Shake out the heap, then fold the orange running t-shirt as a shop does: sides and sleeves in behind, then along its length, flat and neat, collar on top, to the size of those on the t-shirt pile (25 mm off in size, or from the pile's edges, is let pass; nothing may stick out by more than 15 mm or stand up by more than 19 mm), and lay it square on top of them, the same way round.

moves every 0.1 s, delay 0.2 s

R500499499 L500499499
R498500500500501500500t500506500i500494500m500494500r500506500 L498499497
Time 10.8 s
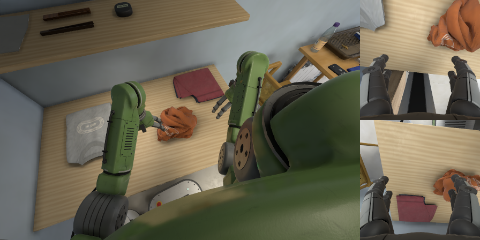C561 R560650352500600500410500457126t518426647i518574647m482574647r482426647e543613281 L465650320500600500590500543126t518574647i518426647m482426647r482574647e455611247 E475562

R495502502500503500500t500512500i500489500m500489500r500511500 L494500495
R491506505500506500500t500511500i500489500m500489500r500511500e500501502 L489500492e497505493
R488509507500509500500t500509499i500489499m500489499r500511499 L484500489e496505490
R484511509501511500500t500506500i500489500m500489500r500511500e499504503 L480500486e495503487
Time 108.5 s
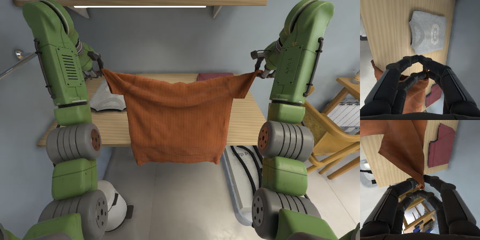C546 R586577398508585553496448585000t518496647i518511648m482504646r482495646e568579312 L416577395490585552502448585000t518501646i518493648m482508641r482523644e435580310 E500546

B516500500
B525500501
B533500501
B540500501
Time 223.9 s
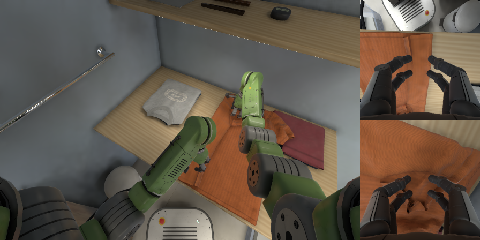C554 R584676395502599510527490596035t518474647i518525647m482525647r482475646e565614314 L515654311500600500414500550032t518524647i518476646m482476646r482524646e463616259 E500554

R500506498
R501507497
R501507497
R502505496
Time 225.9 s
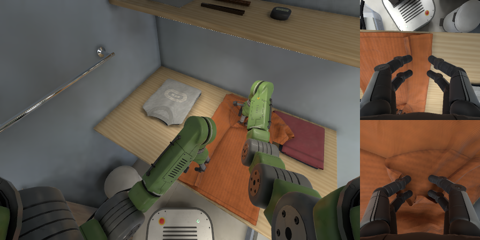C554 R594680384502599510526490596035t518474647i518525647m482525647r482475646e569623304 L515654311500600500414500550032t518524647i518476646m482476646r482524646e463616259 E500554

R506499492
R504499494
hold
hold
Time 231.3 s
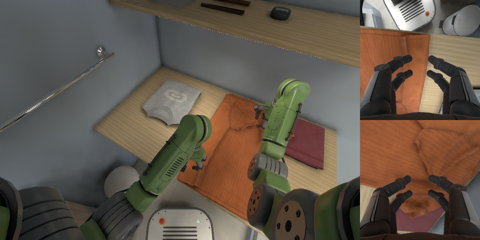C554 R604659363501599513501487599036t518474647i518526647m482526647r482474646e571628290 L511654313500600500409500541032t518524647i518476646m482476646r482524646e461616258 E500554

R475500478499480499500 L480498506500488500500
R475499478498480499500 L481498506500488500500
R475500478498480499500 L481499506500488501500
R475499479499480499500 L481498506500488501500
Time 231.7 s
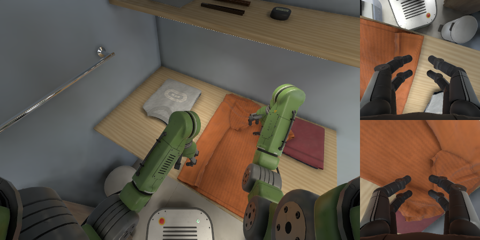C554 R594660354500599513472488595036t518474647i518526647m482526647r482474646e565632282 L503654315501600500403501524032t518524647i518476646m482476646r482524646e459617257 E500554

R476500478499480499500 L480498506500488500500
R475500478498481499500 L480498506501488500500
R475500478498481499500 L481498506501488500500
R475500478499480499500 L481498506500488500500
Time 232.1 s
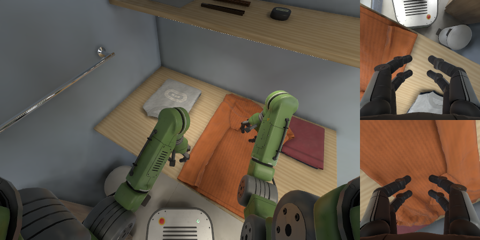C554 R584659345498599511446490583036t518474647i518526647m482526647r482474646e560631273 L495653319501600500400501507032t518524647i518476646m482476646r482524646e457617256 E500554

R476500478499480499500 L481498506500488500500
R476500478499480499500 L481498506500488501500
R476500478499480499500 L481498506500488501500
R475500478498480499500 L482498506500488500500
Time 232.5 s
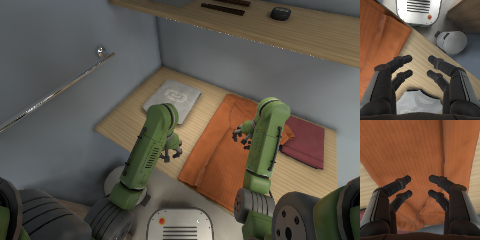C554 R573659336498600509424493564036t518474647i518526647m482526647r482474646e555630263 L487652321501600500401501489032t518524647i518476646m482476646r482524646e456616256 E500554

R475500479498481499500 L482498506500488500500
R476500479499481499500 L481498506501488500500
R476500478499480499500 L481498506501488501500
R476500478499480499500 L481498506500488501500
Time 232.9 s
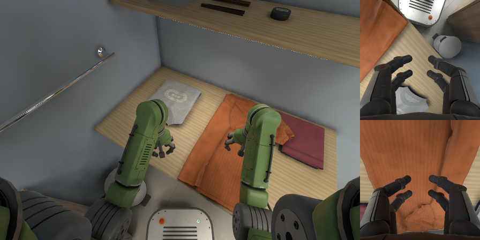C554 R563660327498600506408495540036t518474647i518526647m482526647r482474646e552629253 L480652324501600500404500471032t518524647i518476646m482476646r482524646e455617257 E500554

R476500477498480499500 L482498506500489500500
R476500478498481500500 L482498506500489500500
R475500478499481500500 L481498506500488500500
R475500478499480499500 L481498506500488500500
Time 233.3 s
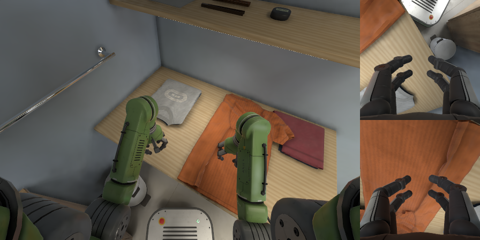C554 R553660318498600504401498511036t518474647i518526647m482526647r482474646e551627244 L472651328501600500410500456032t518524647i518476646m482476646r482524646e455616258 E500554

R475500478499480499500 L481498506501488501500
R476500478499480499500 L482498506501488501500
R477500478499481499500 L482498506500488500500
R479500481499483500500 L483498505500489500500
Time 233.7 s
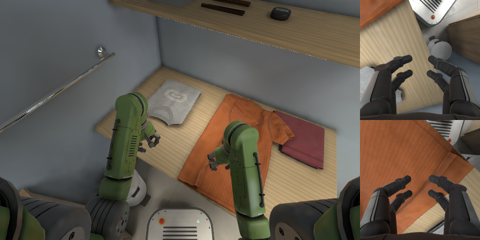C554 R542660309499600503402499482036t518474647i518526647m482526647r482474646e553625236 L464650330500600500420500440032t518524647i518476646m482476646r482524646e454616260 E500554

R481500483499485500500 L486498504500491500500
R485500487499488500500 L490498503500493501500
R490500491499492500500 L492498502500495501500
R495500495499496500500 L496499501
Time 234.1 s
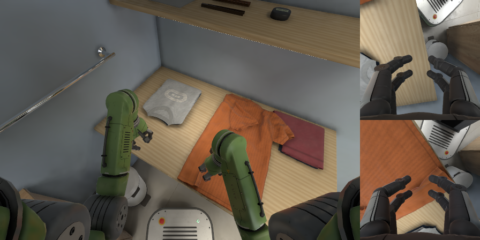C554 R534660301500600501409501459036t518474647i518526647m482526647r482474646e557624232 L457650333501600500430500429032t518524647i518476646m482476646r482524646e453615261 E500554

L499500500500499500500
hold
hold
hold
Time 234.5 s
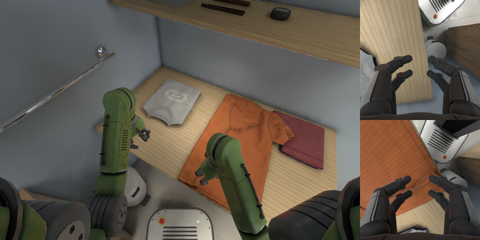C554 R532660300500600500411500454036t518474647i518526647m482526647r482474646e558624232 L456650333500600500432500426032t518524647i518476646m482476646r482524646e453615262 E500554

hold
hold
R501500500
hold
R500500499
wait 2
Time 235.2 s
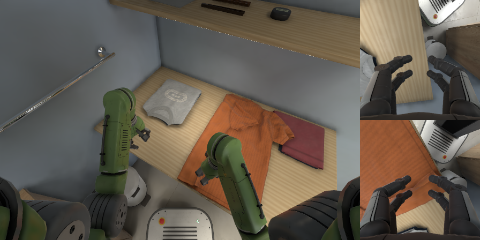C554 R532660300500600500411500454036t518474647i518526647m482526647r482474646e558624232 L456650333500600500432500426032t518524647i518476646m482476646r482524646e453615262 E500554

B500500498
B501500491
B503501482
B505502471
B507502462
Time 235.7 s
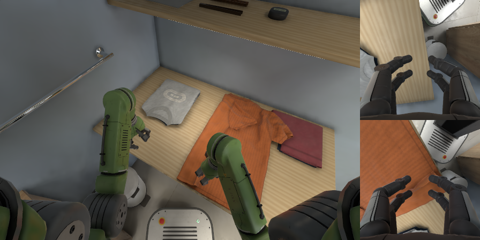C554 R532660300500600500411500454036t518474647i518526647m482526647r482474646e558624232 L456649333500600500432500426032t518524647i518476646m482476646r482524646e453615262 E500554

B508502453
B509502445
B510502438
B511503432
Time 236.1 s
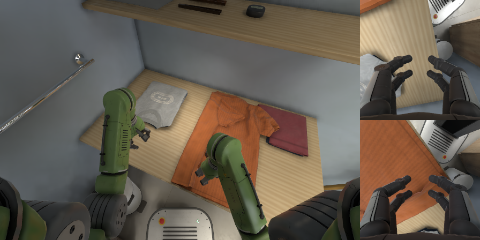C554 R532660300500600500411500454036t518474647i518526647m482526647r482474646e558624232 L456650333500600500432500426032t518524647i518476646m482476646r482524646e453615262 E500554

B512503426
B513503422
B513503419
B513503418
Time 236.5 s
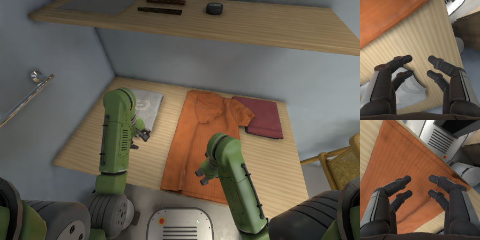C554 R532660300500600500411500454036t518474647i518526647m482526647r482474646e558624232 L456650333500600500432500426032t518524647i518476646m482476646r482524646e453615262 E500554

B513503417
B514503418
B513503420
B513503423
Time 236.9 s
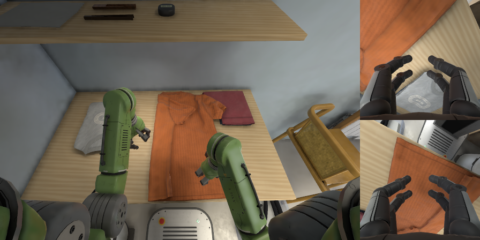C554 R532660300500600500411500454036t518474647i518526647m482526647r482474646e558624232 L456650333500600500432500426032t518524647i518476646m482476646r482524646e453615262 E500554

B512503427
B511503433
B509502440
B508502447
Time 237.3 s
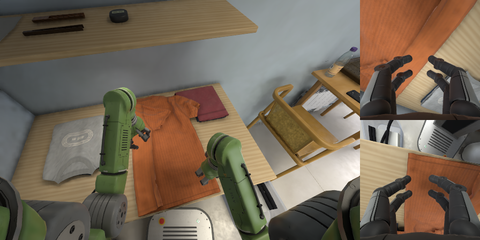C554 R532660299500600500411500454036t518474647i518526647m482526647r482474646e558624232 L456650333500600500432500426032t518524647i518476646m482476646r482524646e453615262 E500554

B507502455
B506502464
B505501473
B503501483
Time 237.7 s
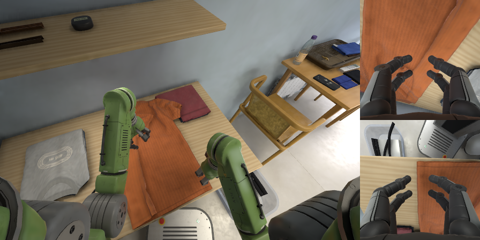C554 R532660300500600500411500454036t518474647i518526647m482526647r482474646e558624232 L455650333500600500432500426032t518524647i518476646m482476646r482524646e453615262 E500554

hold
hold
hold
L498500501500503500500 B500500499
